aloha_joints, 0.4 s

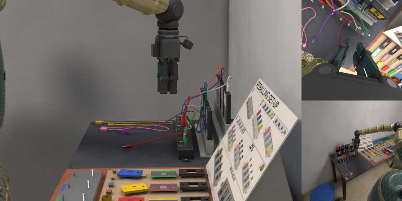R joints 150 51 20 103 -58 -71 25, 687 -459 205, -4 0 -100, -2 -100 0, 21. Torso joints 564. Base. Camera 284 -1889 521, 23 94 -23, 97 -24 -3
[2.623, 0.886, 0.348, 1.795, -1.009, -1.247, 0.430, 0.19, 0.564, 0.000, 0.000, 0.000]

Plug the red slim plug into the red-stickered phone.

[2.494, 0.818, 0.375, 1.770, -0.903, -1.425, 0.311, 0.37, 0.564, 0.000, 0.000, 0.000]
